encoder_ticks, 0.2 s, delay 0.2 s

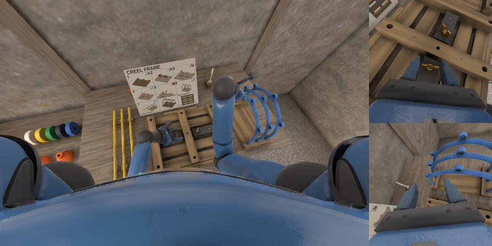R joints -16 15 136 -45 -111 -136, 509 -246 307, 56 -53 -64, -79 -57 -22, 66. L joints -9 -21 123 36 -74 128, 381 41 58, 35 -63 -70, -87 -50 1, 52. Torso joints 628. Base. Head 0 63. Camera 94 0 773, 45 0 -89, 0 -100 0
1866,2217,3593,1531,782,498,66,1944,1813,3453,2455,1209,3507,52,628,0,0,2048,2049,2765

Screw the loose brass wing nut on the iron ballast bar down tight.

1866,2217,3592,1531,782,498,66,1936,1818,3464,2449,1201,3523,52,628,0,0,2048,2048,2765
